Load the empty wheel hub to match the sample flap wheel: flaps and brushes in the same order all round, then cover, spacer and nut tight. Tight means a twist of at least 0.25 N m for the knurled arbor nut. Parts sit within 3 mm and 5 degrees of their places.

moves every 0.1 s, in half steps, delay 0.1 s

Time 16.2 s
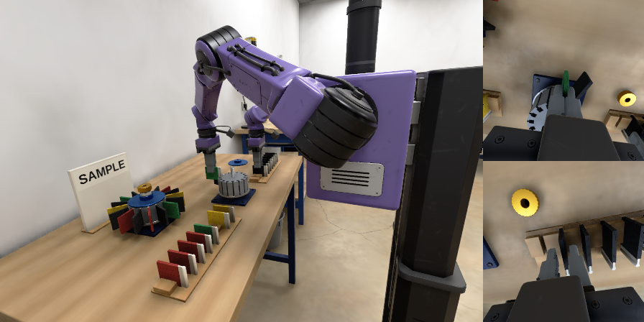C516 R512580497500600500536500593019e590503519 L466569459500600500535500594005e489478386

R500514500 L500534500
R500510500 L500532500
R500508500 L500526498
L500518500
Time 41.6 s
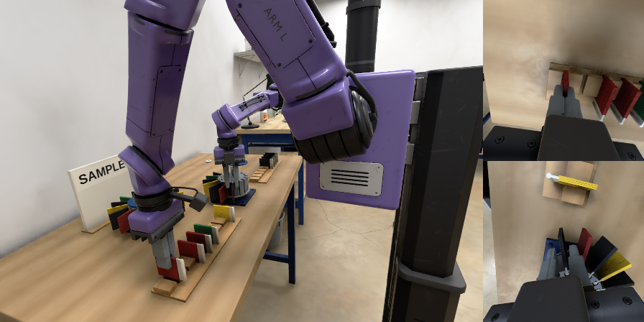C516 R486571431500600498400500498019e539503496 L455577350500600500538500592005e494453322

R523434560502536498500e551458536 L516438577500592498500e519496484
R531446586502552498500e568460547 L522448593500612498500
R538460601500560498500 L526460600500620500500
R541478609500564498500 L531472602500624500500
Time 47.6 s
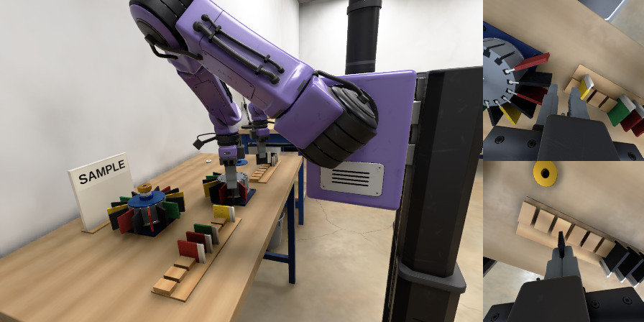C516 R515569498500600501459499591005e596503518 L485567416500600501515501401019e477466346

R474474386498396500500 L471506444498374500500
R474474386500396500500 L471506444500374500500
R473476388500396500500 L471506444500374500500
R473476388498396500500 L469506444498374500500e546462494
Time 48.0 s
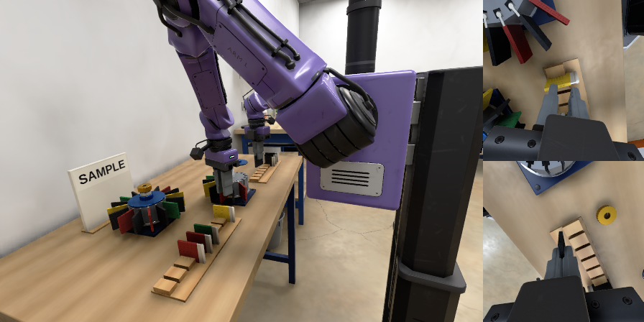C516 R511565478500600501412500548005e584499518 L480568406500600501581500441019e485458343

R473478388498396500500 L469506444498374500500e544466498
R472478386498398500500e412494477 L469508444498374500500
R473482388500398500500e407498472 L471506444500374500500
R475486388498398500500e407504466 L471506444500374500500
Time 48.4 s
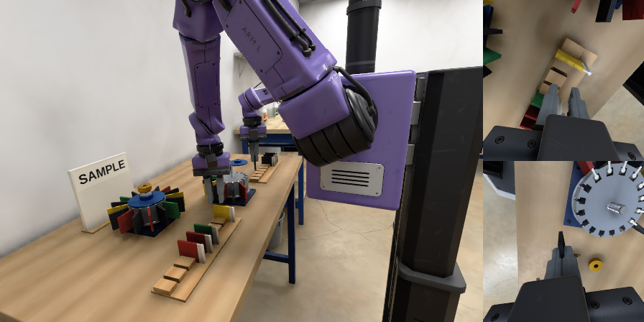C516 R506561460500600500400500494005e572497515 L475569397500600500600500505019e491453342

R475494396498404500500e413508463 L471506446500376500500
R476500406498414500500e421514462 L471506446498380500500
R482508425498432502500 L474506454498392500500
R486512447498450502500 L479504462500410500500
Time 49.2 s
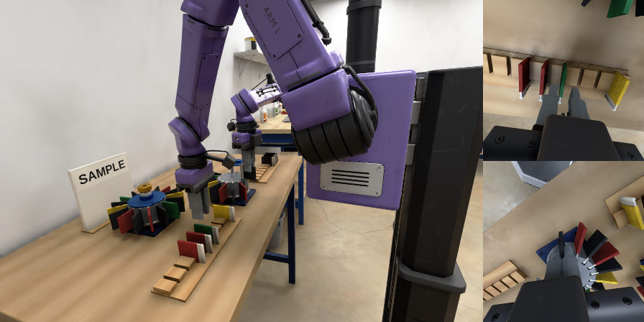C516 R501562437500600500431500427005e550500505 L467571383500600500537500593019e501448347

hold
L500500500500500500500
hold
R500500500 L500502500
R500504500 L500504500
R500508500 L500508500
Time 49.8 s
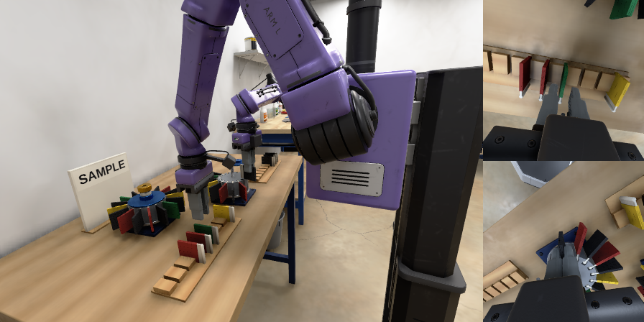C516 R501563437500600500431500428005e550501505 L468571383500600500536500593019e501448347

R500512498 L502514500
R500512498 L502520500
R500514498 L502524500
R500514500 L500526500
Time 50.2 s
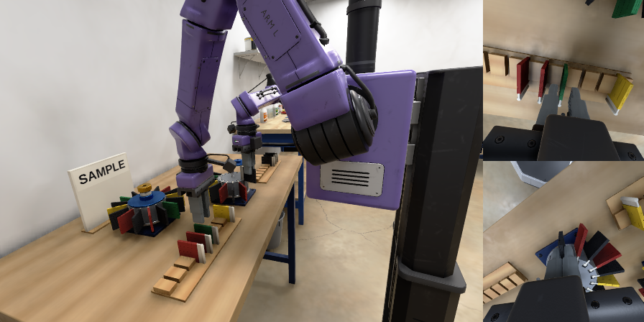C516 R501565437500600500431500428005e549502505 L468574383500600500536500593019e499449349

R500516500 L500526500
R500516500 L500526500
R500522500e496516498 L500524500
R500528500e498522502 L500522500
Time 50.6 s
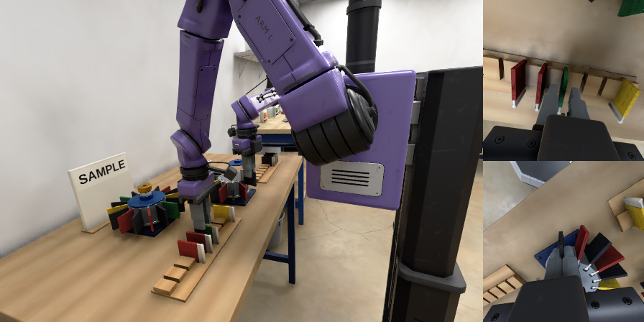C516 R501568437500600500431500428005e549503505 L468579383500600500536500593019e496451352

R500534500e496526500 L500518500
R500534500e498522502 L500514500
R500532500e496520498 L500510500
R500526500e498514500 L500508500
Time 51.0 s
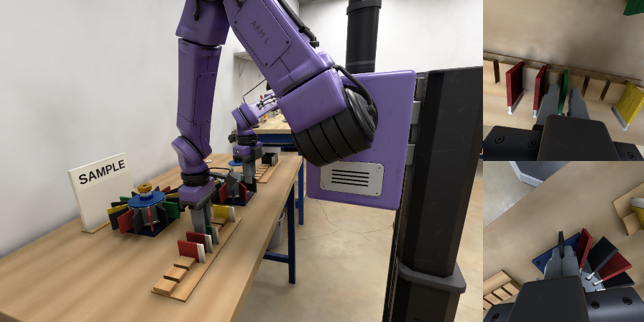C516 R501574437500600500431500428005e548508505 L468582383500600500536500593019e494453354

R500520500e500512502
R502512500e500506500
Re500508500
R500502500502500500514 L500500500500500500481
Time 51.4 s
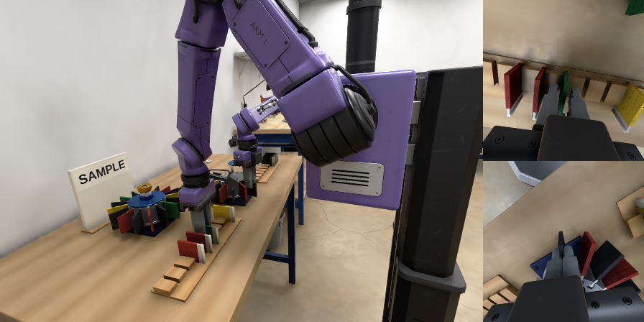C516 R501577437500600500431500428005e548509505 L468583383500600500536500593019e494453355

L500500500
hold
hold
R500496500 L500498500
R500476500 L500482500
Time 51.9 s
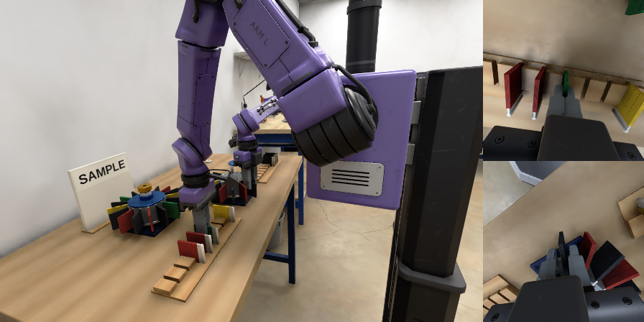C516 R501577437500600500431500428019e548509505 L468583383500600500536500593005e494453355

R500454502500502500500 L502462502500504500500
R505446518500514500500 L507448509500516500500
R511452537500530500500 L516446523500536500500
R520468569500558500500e563476537 L530448544500566500500
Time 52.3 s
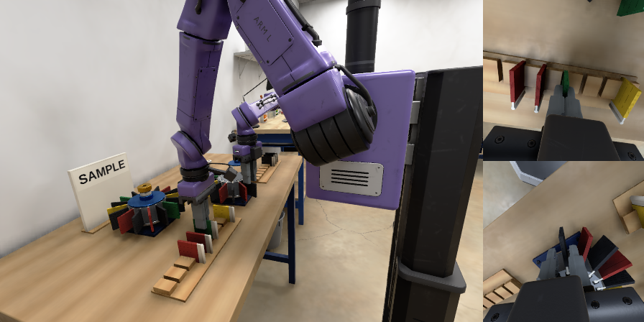C516 R501570438500600500428500431019e551504506 L468576383500600500541500591005e498449350

R524482598500580500500 L540452565498592500500
R530492620498598500500 L547456578498612500500
R533498630500606500500e612492543 L549460584500620500500
R535502632500610498500e613500535 L551462586502624500500
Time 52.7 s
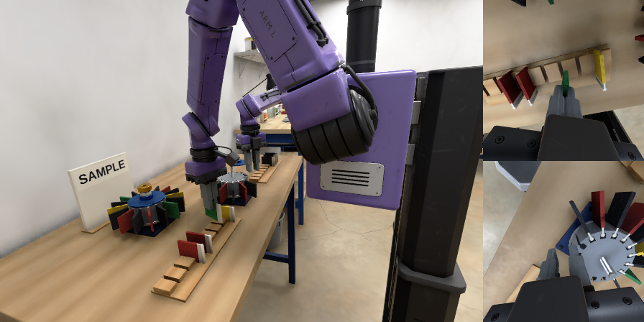C516 R505566455499600500404499473019e568501514 L475568395500600499584501555005e499448347

R533506632502612498500e609506527 L553466584502626498500
R533508632500612498500e602512518 L551470584500626498500
R533508634502612500500 L551474586500626500500
R533510634502612498500 L551480588500626500500
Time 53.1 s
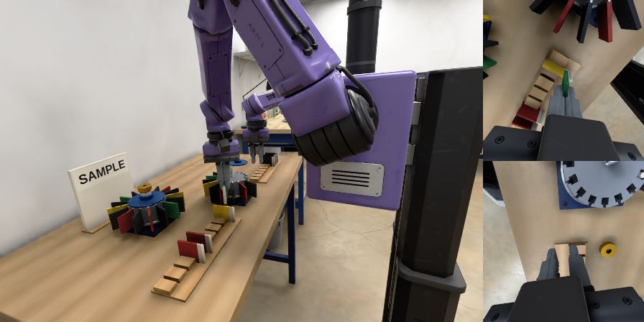C516 R511567475500600500405500532019e583502518 L483562408500600500599500490005e494451346

R533510634502610500500 L553484588502626500500
R533510634500610498500 L553490584500626498500e454550548
R533510634500610500500 L551494584502624498500e456554554
R533510632502610498500 L551500582502622500500e461558561
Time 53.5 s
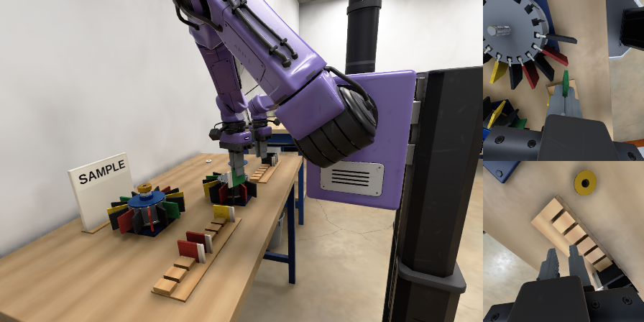C516 R517569502500600499454501589019e601505518 L494559425500600499555499417005e484461356

R533510628502606498500 L549504582502620500500
R530508614502594498500 L546512572502608500500
R524506594502580500500 L537516561500590500500
R517506565502556500500 L528520542502562500500
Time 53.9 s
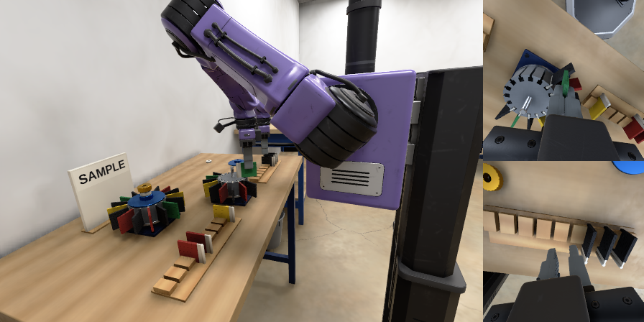C516 R523570524500600499515501599019e606507517 L502560439500600500487500401005e480470368

R509504539502534500500 L516518525502538500500
R503500518 L507512509502518500500
hold
R500498500500502500500
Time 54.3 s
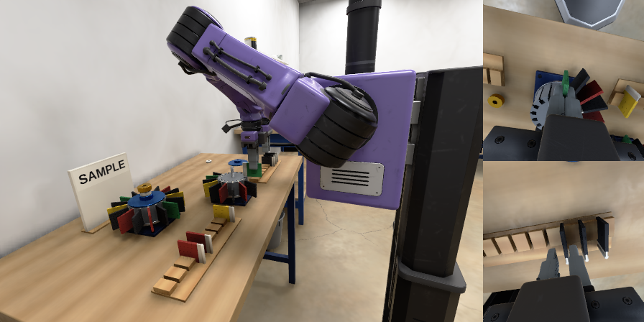C516 R525571531500600500536500593019e607507517 L505563444500600500464500407005e480474371

hold
L500500500
R500502500
R500504500 L500504500
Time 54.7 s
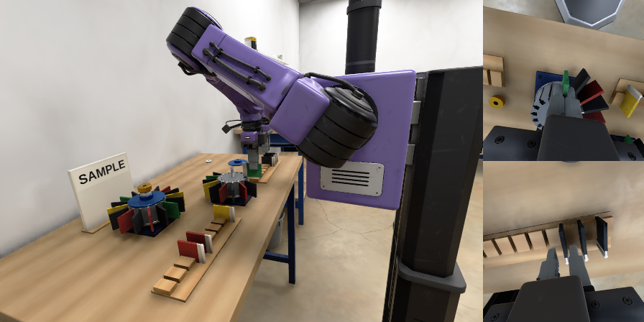C516 R525571531500600500536500593019e607507517 L505563444500600500464500407005e480474371

R500508498500498500500 L500508500500500498500
R500514498 L500512500
R500520498 L500514500500500500500
R500524500 L500514498
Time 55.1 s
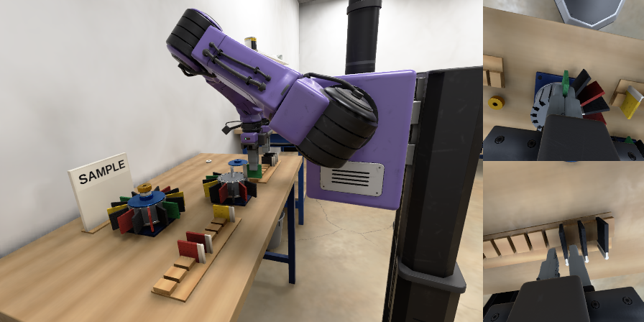C516 R525573531500600500536500593019e607508517 L505564444500600500464500407005e479475372

R500524500 L500514498
R500524500 L500514498
R500524500 L500516500
R500524500 L500520500e495514506
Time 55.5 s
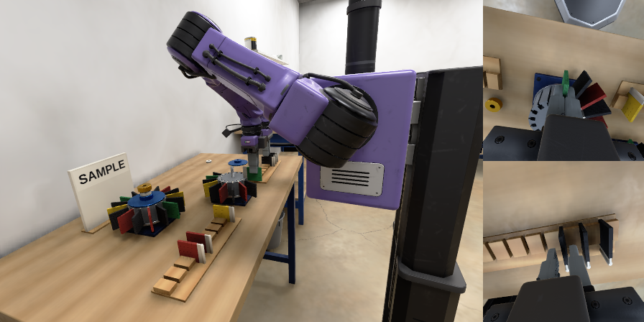C516 R525577531500600500536500593019e606508518 L505567444500600500464500407005e479476373

R500522500 L500526500
R500518500 L502532500
R500514500 L500534500
R500510500 L500532500
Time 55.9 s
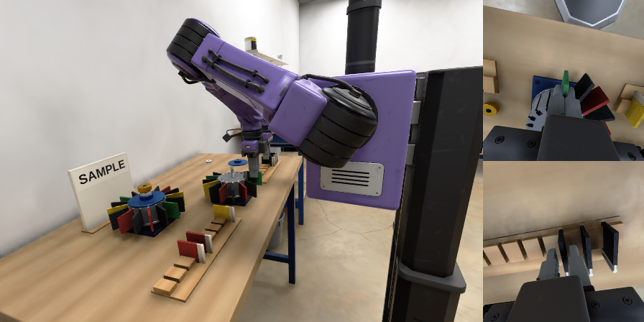C516 R525581531500600500536500593019e606508518 L505571444500600500464500407005e478478374

R500508500 L500526500
L500518498
R500504498 L500512498
hold
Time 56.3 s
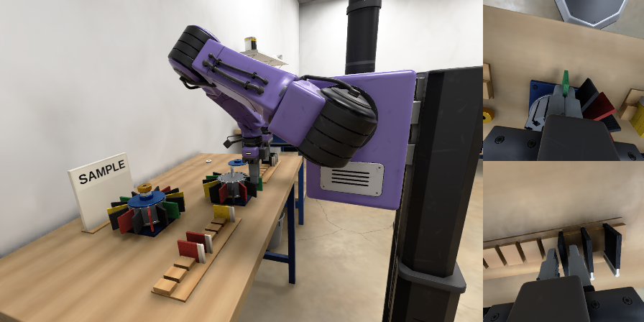C516 R525582531500600500536500593019e605509518 L505576444500600500464500407005e478480376

R500500498500500500481 L500504500500500500514
L500502500
R500500500
hold
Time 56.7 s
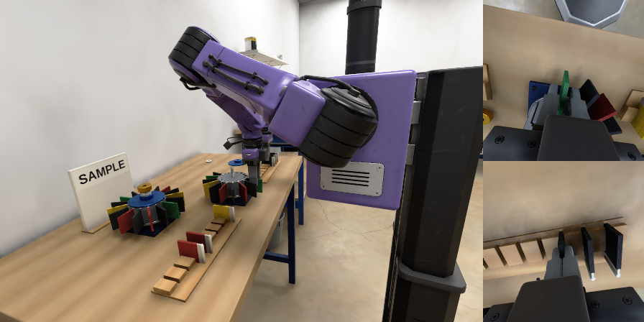C516 R525583531500600500536500593005e605509518 L505577444500600500464500407019e478480376

R500496500 L500498500
R502480500e508506499 L500488500
R500460498500498500500 L500478500
R499450486500484500500 L500470498
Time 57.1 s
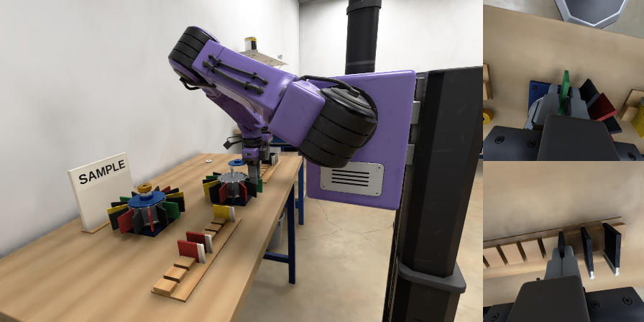C516 R525581531500600500536500593005e606509518 L505576444500600500464500407019e478480376

R494450472500464500500 L500466498500496500500
R488456447500434500500 L495466490500480500500
R482462427500408500500 L487466483500460500500
R479468411500388500500 L477474470500430500500e511460469
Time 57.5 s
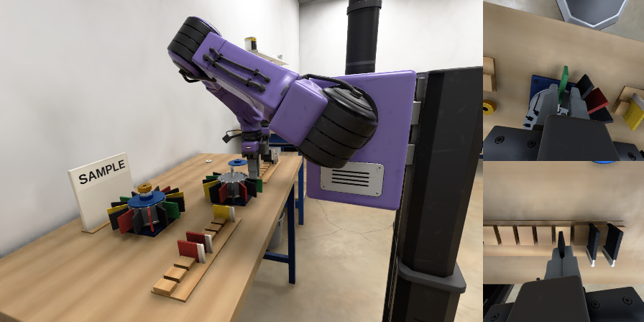C516 R523572523500600500502500600005e606508517 L504569443500600500474500403019e479475372

R478472403500378500500 L471480460500404500500e517452464
R478474401500374500500 L464488455500386500500e523448464
R478476401500374500500 L462490451500378500500
R478478401500374500500 L462494449498376500500
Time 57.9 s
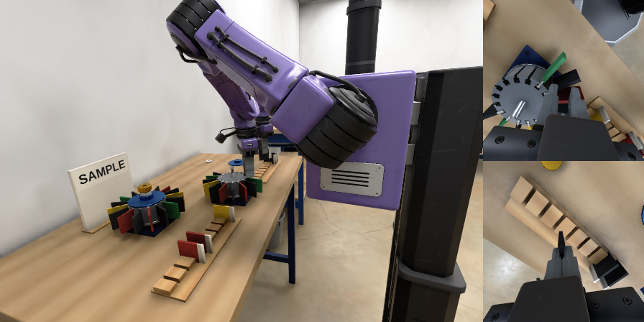C516 R519567506500600500432500573005e602505518 L498566435500600501537501407019e483466366

R478478401500374500500e456490504 L462496449498376500500
R478478401500374500500e450488502 L462498451500376500500
R480480399500374500500e444492501 L462500451500376500500
R478480401500374500500e440488499 L462502451500374500500
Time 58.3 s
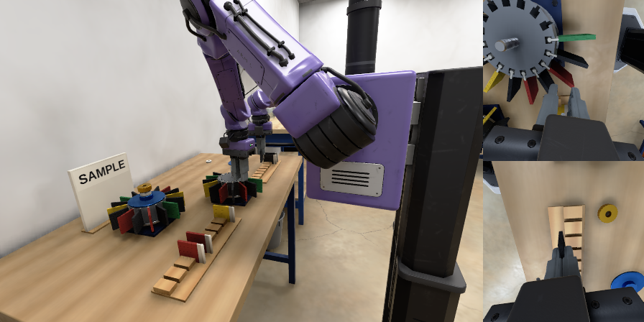C516 R515563489500600501400500504005e593503519 L492566426500600500591501460019e491457362

R478480401498374500500e433490495 L462504449500374498500
R478482401498374500500e431492494 L462506449500376500500
R478486401498374500500e423496488 L462508449500376500500
R478490401500376500500e421502487 L462512451498378500500
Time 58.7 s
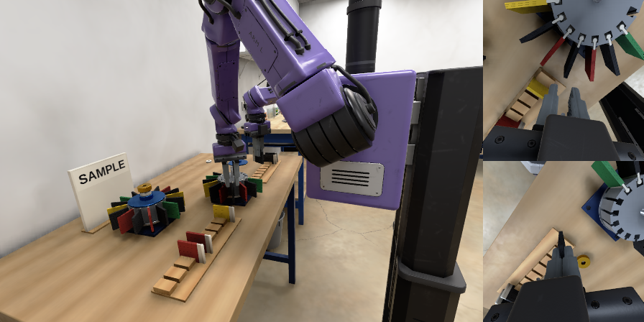C516 R511560473500600500420500440005e584502518 L486567419500600501597500526019e497453360

R478494407500380500500 L464514453500382500500
R481504417498392500500 L468516456500394500500
R484512431498410500500 L473516464500412500500
R490518451498436500500 L480514476500438500500
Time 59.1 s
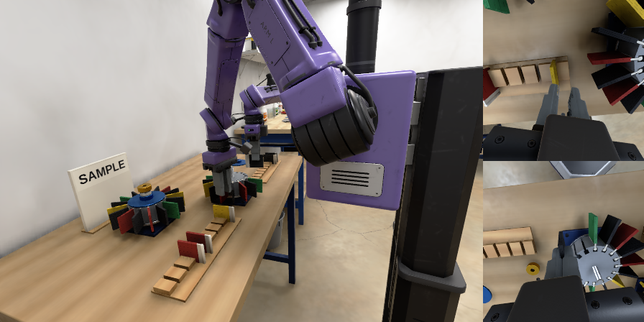C516 R507560456501600500485500401005e567502514 L479570410500600500551500586019e505450363

R494518470498462502500 L489512485498462500500
R497512486498482500500 L496506494498482500500
Re496512500
hold
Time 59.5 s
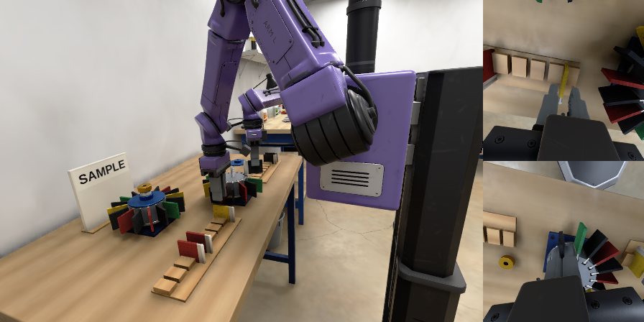C516 R507562452500600500503500400005e564505513 L477571408500600500535500594019e506450365

hold
L500500498
hold
hold
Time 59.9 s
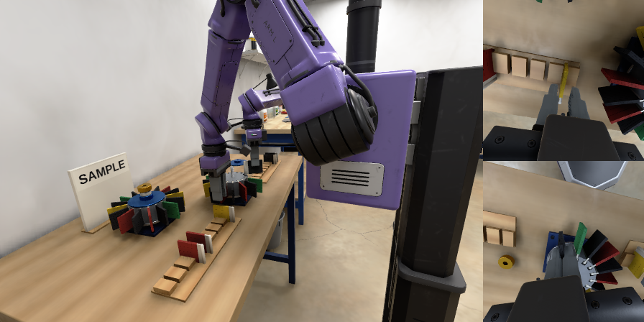C516 R507562452500600500503500400005e564505513 L477571408500600500535500594019e506450365

R500504500 L500504500
R500508500 L500508500
R500512500 L500514500
R500514500 L500518500
R500514500 L502524500
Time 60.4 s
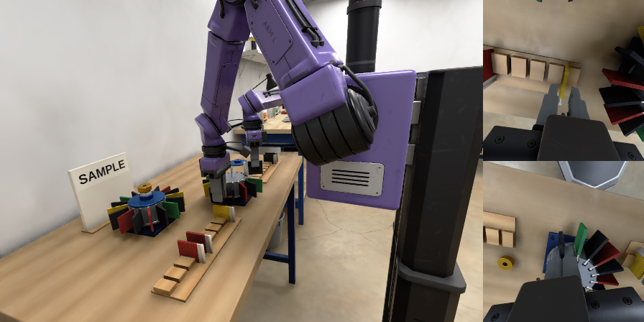C516 R507563452500600500503500400005e563506513 L477572408500600500535500594019e505451365

R500514500 L502526500
R500514500 L500526500
R500516500 L500526500
R500522500 L500524500
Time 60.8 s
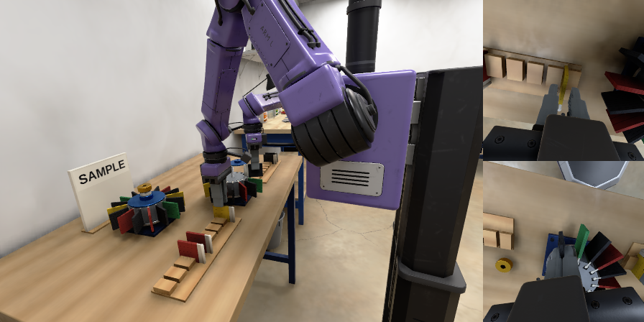C516 R507566452500600500503500400005e563507514 L478577408500600500535500594019e503453368

R500528498 L500522500
R502534500 L500518500
R500536500 L500514500
R500532500 L500510500
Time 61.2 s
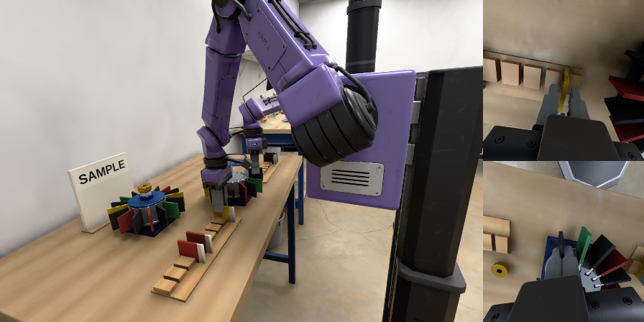C516 R507571452501600500503500400005e563509513 L477581408500600500535500594019e502455371

R500526500e498522500 L500508500
R500518500
R500512500
R500506500 L500500500
